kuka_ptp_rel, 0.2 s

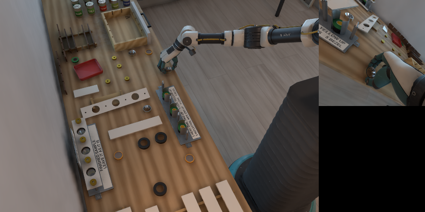R joints 20 49 55 66 -52 -34, 451 -621 16, 1 0 -100, 100 0 1, 36, tips 15 20 124, 24 69 125, 6 71 125, -10 40 66, -21 39 60. Torso joints 407. Base. Camera 868 395 1158, -20 -56 -80, -94 34 0

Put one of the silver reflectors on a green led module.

GRIP(17.5)
SET_thumb({thumb_x 1.4, thumb_y 17.5, thumb_z -4.6})
SET_index({index_x -1.4, index_y -5.0, index_z -1.8})
SET_middle({middle_x 0.0, middle_y -7.9, middle_z -2.9})
SET_ring({ring_x 0.0, ring_y 0.0, ring_z -3.1})
SET_little({little_x 0.3, little_y 0.0, little_z -3.2})
